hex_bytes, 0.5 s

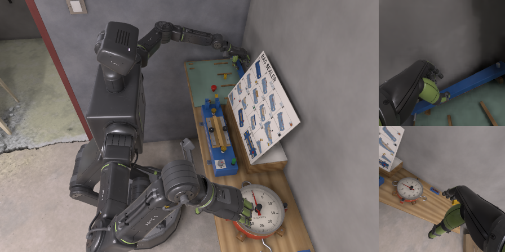R 98 668 259, 0 100 0, 100 0 5, 96, tips 15 -12 123, 21 106 124, 4 106 125, -13 107 122, -28 104 102. L 332 1011 1240, 31 95 -8, -94 30 -15, 26, tips 15 -19 124, 15 -75 125, 7 -44 74, -10 -40 66, -21 -39 59. Base. Camera 1095, 2 79 62, 100 -3 0

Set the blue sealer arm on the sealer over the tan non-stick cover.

7FF7FC8008008008000008008008008008008008008008008008008008008008007E8820883800800800BAD800800800800800800800800800800800800800800800800800800
